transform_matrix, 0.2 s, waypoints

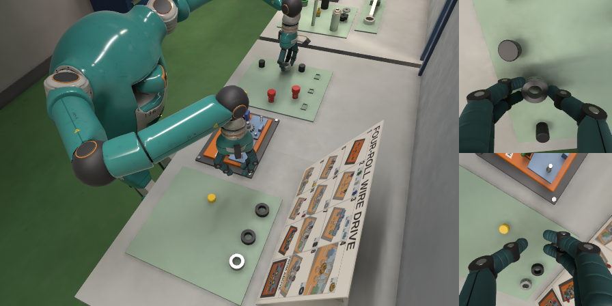R 539 -196 111, 0 1 -100, 83 55 0, 22, tips 0 -20 145, 12 19 147, -12 19 147. L 488 419 33, -1 0 -100, -20 -98 0, 31, tips 0 25 145, 12 -22 146, -12 -24 146. Base. Camera 768 -661 786, -31 57 -76, 91 41 -6
right matrix: -0.554 0.832 0.000 0.539 0.832 0.554 0.009 -0.196 0.008 0.005 -1.000 0.111; gripper: 0.022; thumb: 0.000 -0.020 0.145; index: 0.012 0.019 0.147; middle: -0.012 0.019 0.147
left matrix: 0.980 -0.198 -0.006 0.488 -0.198 -0.980 0.003 0.419 -0.006 -0.002 -1.000 0.033; gripper: 0.031; thumb: 0.000 0.025 0.145; index: 0.012 -0.022 0.146; middle: -0.012 -0.024 0.146
base: 0.000 0.000 0.000

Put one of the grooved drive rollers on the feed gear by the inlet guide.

right matrix: -0.625 0.781 -0.001 0.562 0.781 0.625 0.000 -0.254 0.001 -0.001 -1.000 0.111; middle: -0.012 0.018 0.146
left matrix: 0.986 -0.164 -0.006 0.486 -0.164 -0.986 0.003 0.410 -0.006 -0.002 -1.000 0.077; gripper: 0.016; thumb: 0.000 0.014 0.142; index: 0.012 -0.013 0.144; middle: -0.012 -0.015 0.144
